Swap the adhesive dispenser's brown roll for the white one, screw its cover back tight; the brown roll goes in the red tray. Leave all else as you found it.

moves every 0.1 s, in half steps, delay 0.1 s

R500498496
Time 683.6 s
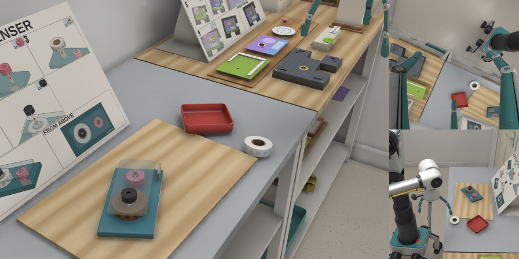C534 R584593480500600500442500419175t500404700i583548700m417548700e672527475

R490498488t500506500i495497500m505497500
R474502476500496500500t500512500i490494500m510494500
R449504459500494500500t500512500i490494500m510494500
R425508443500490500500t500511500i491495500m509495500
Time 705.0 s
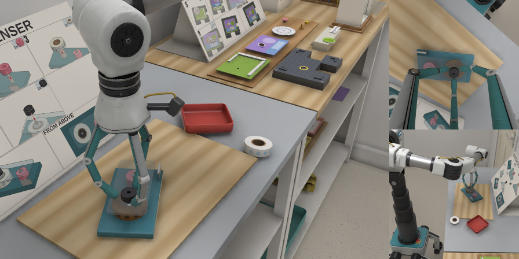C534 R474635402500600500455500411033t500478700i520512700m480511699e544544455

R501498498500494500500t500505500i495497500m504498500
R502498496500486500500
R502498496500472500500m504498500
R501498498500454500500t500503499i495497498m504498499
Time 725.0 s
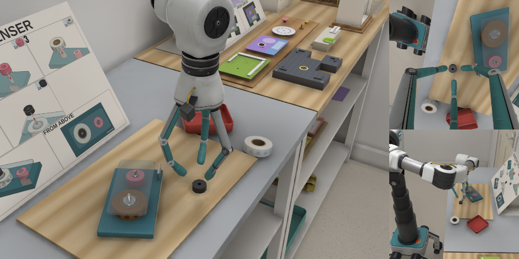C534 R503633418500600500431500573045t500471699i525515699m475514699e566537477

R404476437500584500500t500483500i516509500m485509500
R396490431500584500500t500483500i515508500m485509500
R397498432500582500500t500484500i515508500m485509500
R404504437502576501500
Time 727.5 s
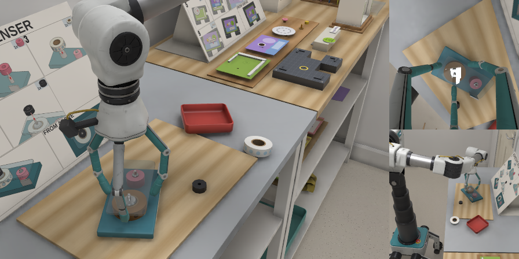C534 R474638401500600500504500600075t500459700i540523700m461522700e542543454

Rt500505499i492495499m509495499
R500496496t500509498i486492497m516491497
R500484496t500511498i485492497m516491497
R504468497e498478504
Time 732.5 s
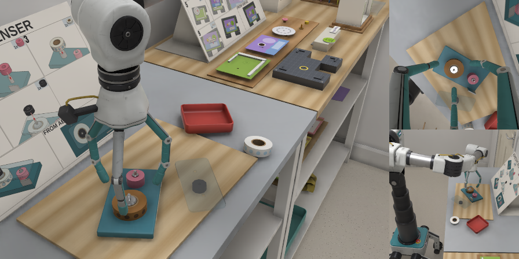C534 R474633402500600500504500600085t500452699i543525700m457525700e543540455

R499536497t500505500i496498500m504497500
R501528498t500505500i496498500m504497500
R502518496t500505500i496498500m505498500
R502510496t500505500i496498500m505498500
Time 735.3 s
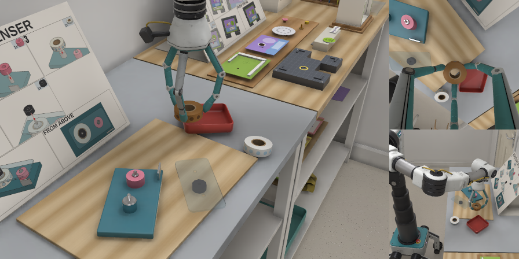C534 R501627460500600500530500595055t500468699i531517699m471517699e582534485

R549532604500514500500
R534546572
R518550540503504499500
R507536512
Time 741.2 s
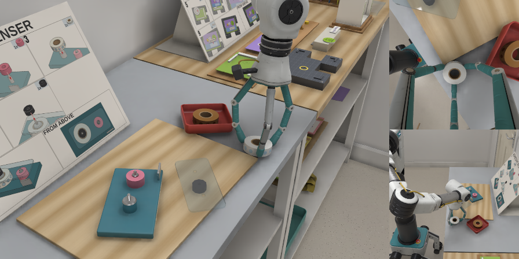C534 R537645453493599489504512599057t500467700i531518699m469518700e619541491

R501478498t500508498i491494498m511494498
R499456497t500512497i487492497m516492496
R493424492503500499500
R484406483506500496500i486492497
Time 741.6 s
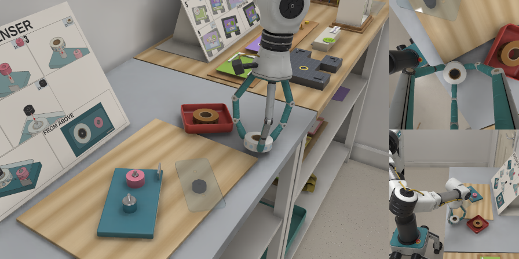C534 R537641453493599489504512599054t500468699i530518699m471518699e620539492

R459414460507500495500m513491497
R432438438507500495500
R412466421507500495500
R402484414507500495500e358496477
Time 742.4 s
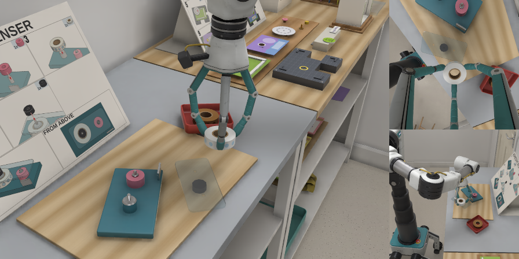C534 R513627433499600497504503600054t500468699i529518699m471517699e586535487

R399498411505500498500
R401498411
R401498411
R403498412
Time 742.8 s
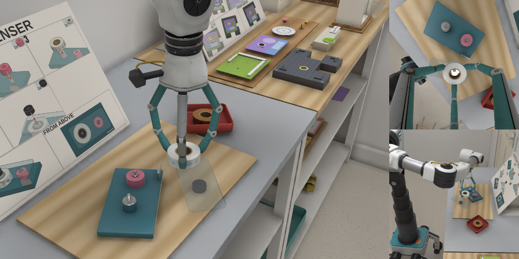C534 R496627419500600500504500600054t500468699i529518699m471517699e564536476

R404498415
R410502420
R429510436
R451518454m515492496
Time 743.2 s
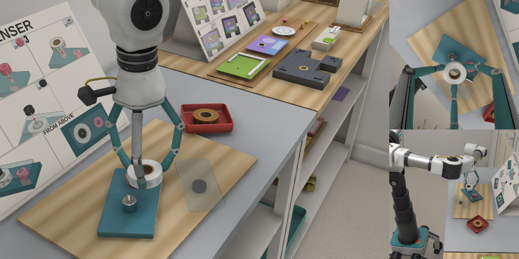C534 R479628405501600500504500600054t500468699i529518699m471517699e548538462

R475516474
hold
hold
hold
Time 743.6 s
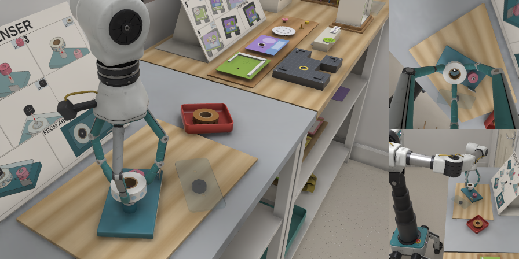C534 R475630401500600500504500600054t500468699i530518699m471518699e543540456

hold
R499508497
R499520497
R499534497
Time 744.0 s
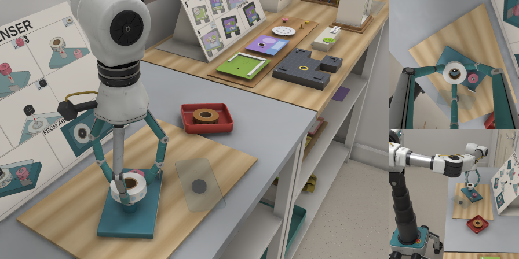C534 R474631401500600500504500600054t500468699i530518699m471518699e543540456

R500540496
R500542496
R500538496
R501526498
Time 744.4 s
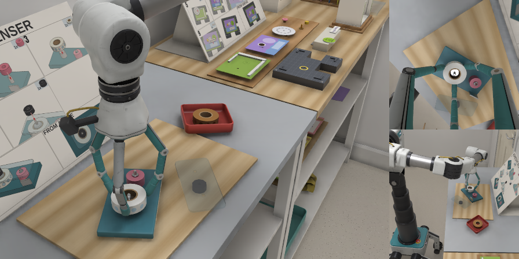C534 R474638401500600500504500600054t500468699i530518699m471518699e543544455

R501512498
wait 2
Rt500507499i489494498m510493498
R501496498t500502499i496498499m504498499
R501494498t500499500i501500500m500501500
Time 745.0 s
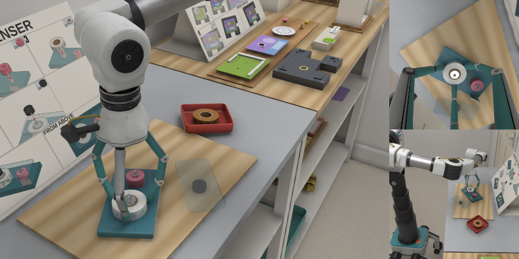C534 R474640401500600500504500600054t500468699i530518699m471517699e543546454

R501490498t500499500i501501500m499501500
R500474496t500499500i502501500m499501500
R504456497t500498500i502501500m498501500
R521438502500494500500t500494500i504502500m495502500
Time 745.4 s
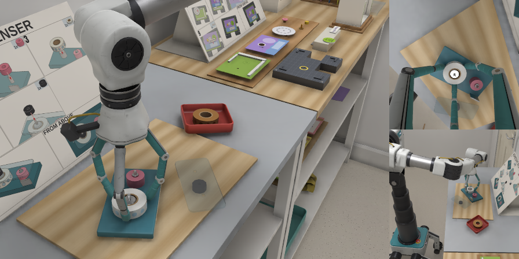C534 R474639401500600500504500600058t500466699i532519699m469519699e543545454

R546434511501486498500t500488500i509505500m491505500
R577448520500480500500t500484500i513507500m487507500e546462560
R602470528500476500500t500483500i515508500m485508500
R620488532500474500500t500486500i512507500m488507500
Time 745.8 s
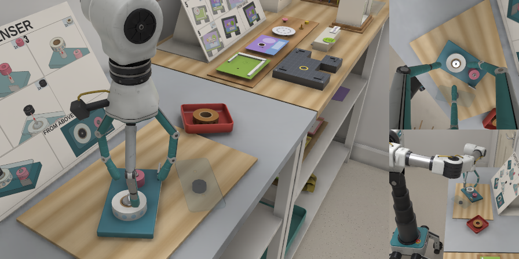C534 R480629403500600500498500600081t500453699i541524699m460524699e547539460

R623502531501474498500m493504500
R608524529501478498500
R588548521501482498500
R556560512
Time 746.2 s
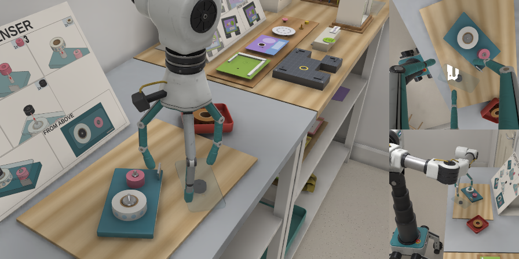C534 R500629408499600500484500599108t500440699i552530700m448530700e559537472

R529556505
R509536500
hold
hold
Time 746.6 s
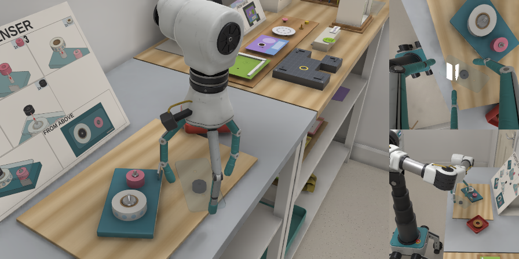C534 R507638410500600500479500598108t500440699i552530699m448530700e563541474

hold
hold
R500506496t500506500i496497500m504497500
R500514496
R500518496500498500500t500506500i496497500m504497500
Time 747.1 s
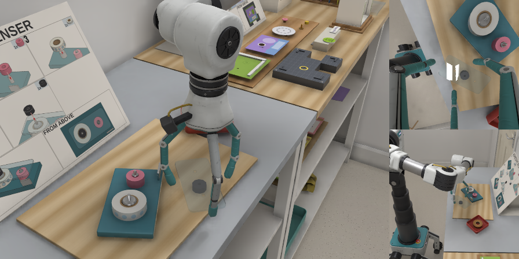C534 R507639410500600500479500598106t500441699i552530699m449530700e563542474

R500518496t500506500i495498500m504498500
R500514496t500505500i495498500m504498500
R500510496t500505500i496498500m504498500
Rt500505500i496497500m504498500
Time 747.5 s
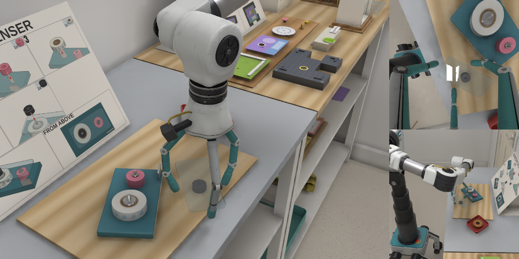C534 R507643410500600500478500598091t500450699i545526699m454526699e563544474

R501502498t500505500i496497500m504498500
Rt500505500i496497500m504498500
Rt500505500i496498500m504498500
Rt500505500i496498500m504497500
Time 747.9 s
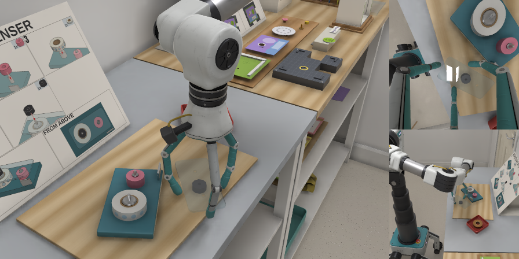C534 R507644410500600500478500598079t500456699i541523699m459524700e563544473

Rt500505500i495498500m504497500
Rt500505500i500501500m500501500
R501494498t500503499i495497499m505498499
R501482498500502500500t500506499i489493498m512494498
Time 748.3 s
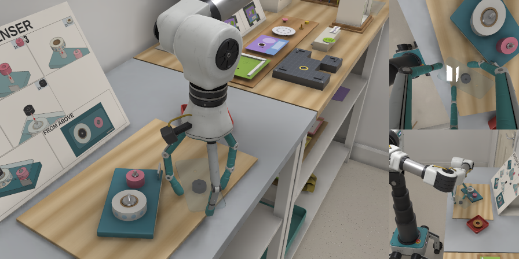C534 R507644410500600500478500598074t500461699i539523700m460523700e563544473

R499464497500504500500t500509498i484490497m517490497
R492438494500508500500i484492498
R480422490500514500500i484494498m515493498
R452426481500518500500
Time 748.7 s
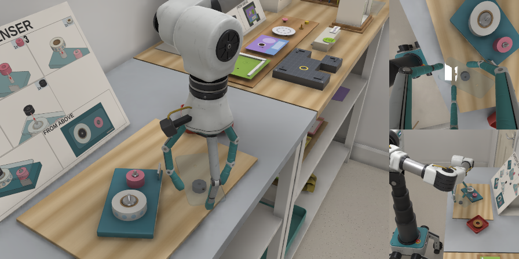C534 R507639410500600500480500598070t500462698i538520699m462521699e563542474

R420446472501520498500t500508499
R395470464501522498500
R383486461500522500500
R386498460502522501500
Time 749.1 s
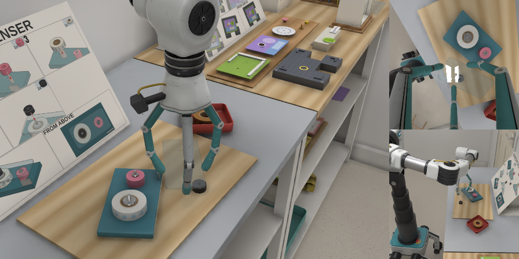C534 R496629407500600500491500600070t500463698i538521699m462521699e555538469

R396506463501520503500
R421516470501514503500
R447522481m516494497
R474520490
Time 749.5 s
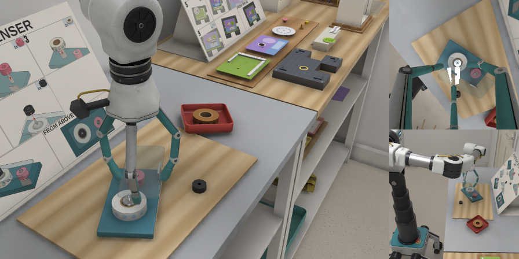C534 R478630401501600500503500600070t500463698i538521699m462521699e544540457

hold
hold
Ri483494497m516494498
hold
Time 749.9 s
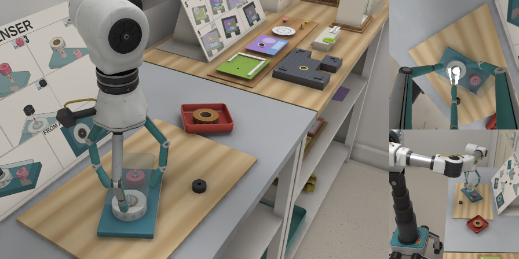C534 R474633400500600500504500600070t500463698i538521699m462522699e542542454

hold
R500504500500502500500
R500510500
R500516500
R500518500
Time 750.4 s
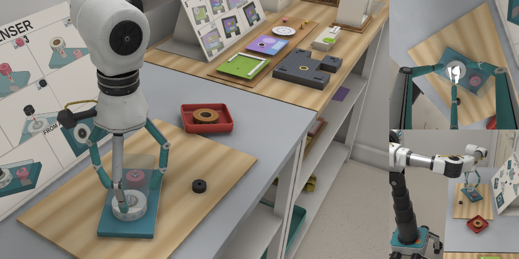C534 R474634400500600500505500600070t500463698i538522699m462522699e543542455

R499518497
R499518497
Ri483494497m517494497
R502506496
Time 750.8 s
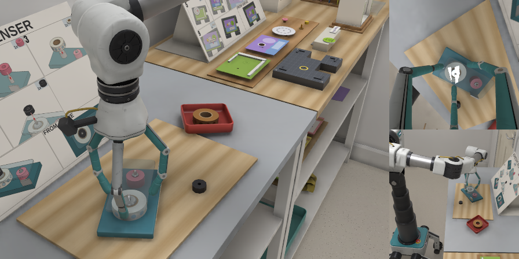C534 R474637400500600500505500600070t500463698i538522699m462522699e543544454

hold
hold
Rt500506500i484495498m517495498
R501498498
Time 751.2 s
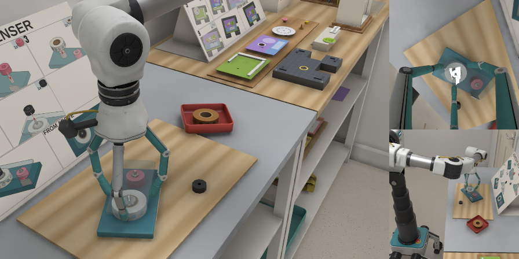C534 R474638400500600500505500600070t500463698i538522699m462522699e542545454

Rt500503499i492497499m508497499
Rt500500499i499500500m500499500
R501496498t500499500i501500500m499500500
R501494498t500499500i501501500m499501500
R501482498t500498500i501501500m499501500
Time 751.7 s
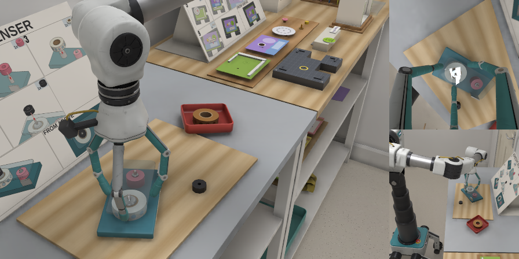C534 R474638400500600500505500600073t500462699i539523699m460523699e543545454

R501464498500498500500t500497500i502501500m498501500
R516452508500484500500t500489500i507504500m493504500
R542448523500458500500t500486501i509505500m491505500
R573456542500436500500t500489501i506503500m494503500e552460568
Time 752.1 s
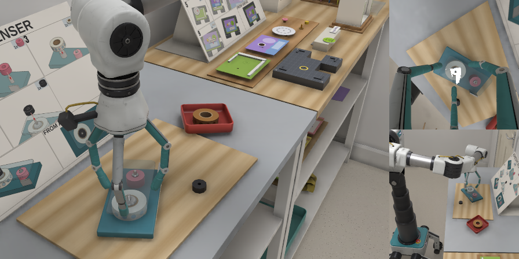C534 R475633401500600500502500600082t500457699i542524699m457525699e543542455

R594472557500422500500i502501500m499501500e571468582
R606488565501418498500t500498500
R610498567501416498500
R600514560501424498500
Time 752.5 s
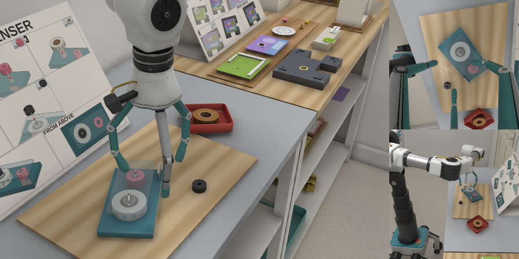C534 R488628409499600500463500593097t500446700i548528699m452528700e554537468

R585542550501440498500
R559562533501460498500
R532564516
R513548504
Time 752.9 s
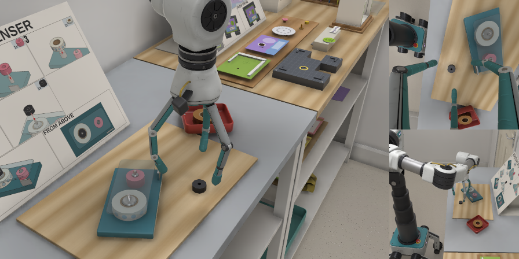C534 R503634419499600500431500573098t500445700i548528699m452528700e566538477

hold
R499510497
R499502497500500500500
hold
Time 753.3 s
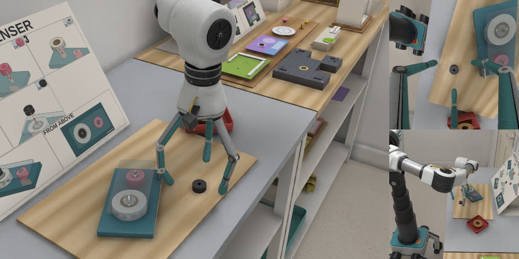C534 R505640419500600500429500570098t500445700i548528699m452528700e567541477

hold
R502506496t500503500i498499500m502498500
R502516496t500508500i493496500m507496500
R502522496t500512500i490494500m510494500
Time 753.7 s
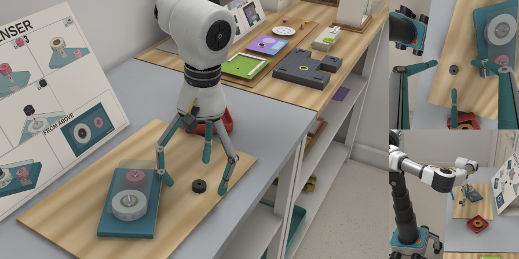C534 R505641419500600500429500570095t500447700i547527699m453527700e567541477

R502520496t500512500i490494500m510494500
R501516498t500512500i490494500m510494500
R501510498t500512500i490494500m510494500
R501506498t500512500i490494500m510494500
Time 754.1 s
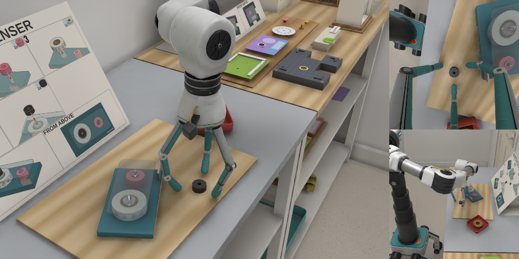C534 R505644419500600500429500570063t500463700i534519700m466519700e567543476

Rt500512500i489494500m511494500
Rt500512500i489494500m511494500
Rt500505500i490494500m510494500
Rt500505500i495497500m505497500
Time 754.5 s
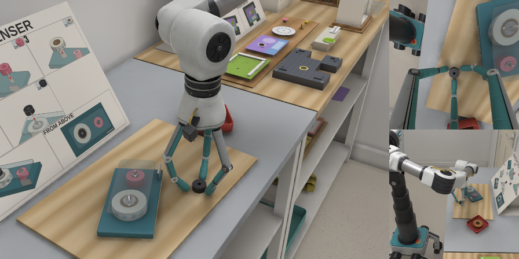C534 R505645419500600500429500570032t500479700i520511700m480512700e567544476

Rt500502499
Rt500508498i494496498m506496498
Rt500512496i487492495m513492495
Rt500514496i483490493m517490493
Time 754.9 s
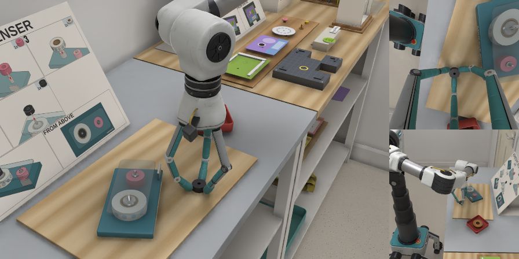C534 R505645419500600500429500570023t500483699i516509699m485509699e567544476

R499494497i483490493m516491494
R500480496500496500500
R500458496500488500500
R495430493500462500500m516492494
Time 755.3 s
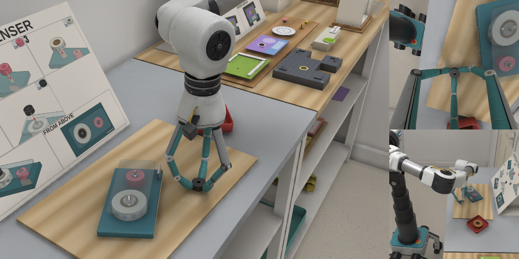C534 R505643419500600500428500569021t500484699i515509699m485508699e567543476

R482410487500436500500
R454420471500416500500
R425442452500406500500
R405470440501402498500
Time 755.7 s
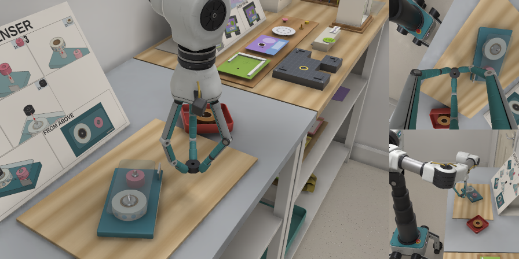C534 R501631417500600499408500539021t500484699i515509699m485509699e565536476

R395486433500400500500
R395498433502402501500
R404504437502410501500
R425512452501434503500
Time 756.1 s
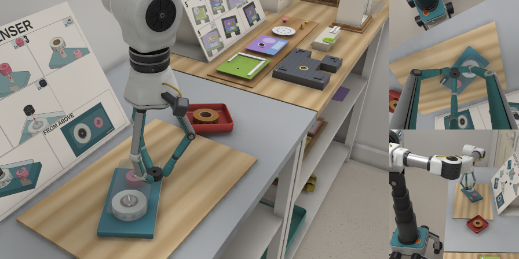C534 R483629407501600500401501484021t500484699i515509699m485509699e550536465

R450516466499462502500t500511496m516493494
R473514482499484502500
hold
hold
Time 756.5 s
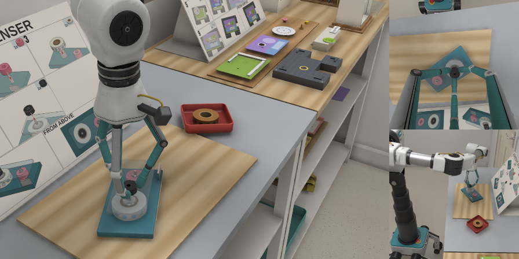C534 R475631402501600500408500462021t500484698i515509699m486509699e543538456

hold
hold
R503506499502498501500
R503512499502496501500
R503516499500496500500
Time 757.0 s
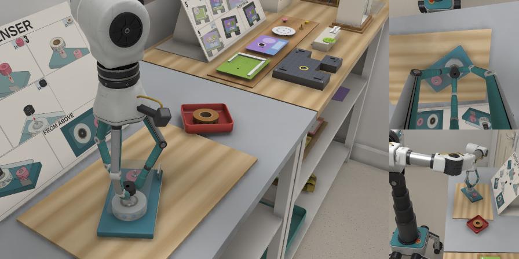C534 R474632402500600500408500461021t500484698i515509699m486509699e543538455

R501516498
R501510498500498500500t500511497m517493494
hold
hold
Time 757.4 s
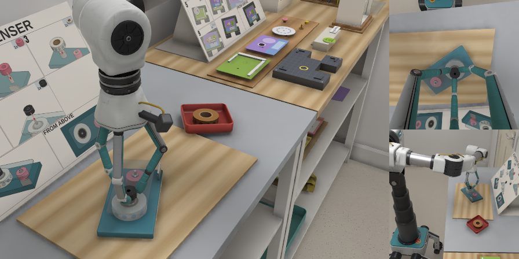C534 R475634402500600500408500460021t500484698i515510699m486509699e543540455

R502500496500528500500
R502500496500558500500
R502500496500596500500
R501500494500624500500e497500496
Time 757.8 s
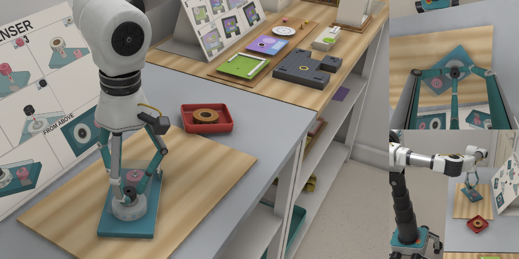C534 R475635402500600500404500471021t500484698i516509699m486510699e543540455

R501500494500642500500
R501500494500650500500
R501500494500652500500t500510497i482492493m516492494
R498500495500652500500
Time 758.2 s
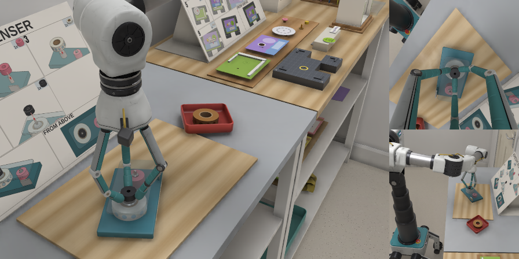C534 R475635402500600500411500545021t500484698i516509699m486510699e543540455

R498500495500652500500
R497500496500652500500
R497500496500652500500
R497500496500652500500
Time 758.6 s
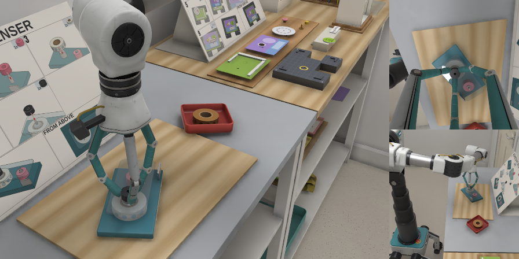C534 R475635401500600500477500597021t500484698i516509699m486510699e543541455

R497500496500652500500
R498500499500654500500
R498500499500654500500
R498500499500652500500
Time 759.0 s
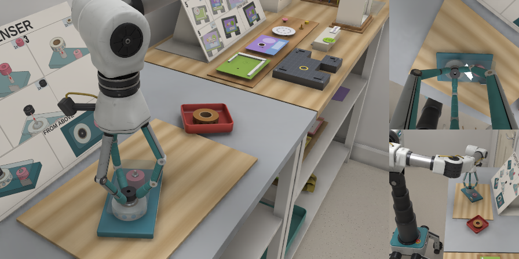C534 R474635401500600500560500580021t500484698i516510699m486510699e543543455

R498500499500652500500
R500500500500652500500e500502500
R500500500500652500500
R500500500501652498500
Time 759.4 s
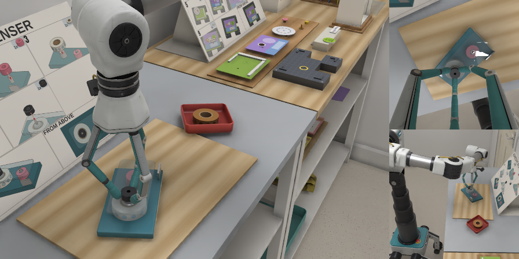C534 R474635401500600500600500505021t500484698i516509699m486510699e543544455

R502500501501652498500
R502500501500654500500
R503500499500654500500t501510497i482493494m515491494
R503500499500652500500
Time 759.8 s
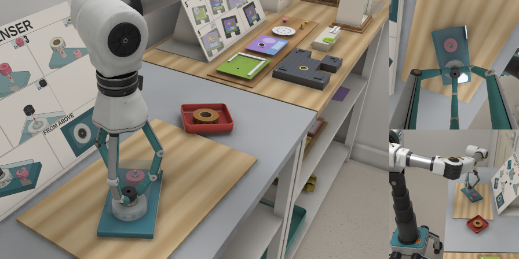C534 R474635402500600500567500426021t500484698i516509699m486510699e543544455

R503500499500652500500t501510497i481492493
R503500499500652500500
R504500497500652500500
R504500497500644500500
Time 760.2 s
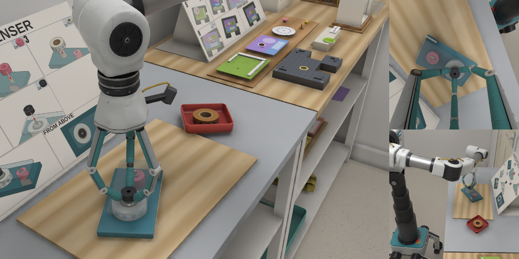C534 R474635402500600500486500401021t500484698i515510699m486509699e544546455

R504500497500604500500
R502500496500558500500
hold
hold
